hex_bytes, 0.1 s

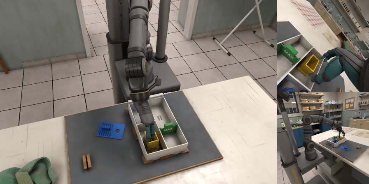R 31 629 426, -2 100 -2, 26 -2 -97, 59, tips 13 3 104, 18 74 105, 3 75 105. Base. Camera 1592, 0 72 69, 100 -1 0

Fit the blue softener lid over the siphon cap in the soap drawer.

71277980380180589F446800800800800800800800800800800800800
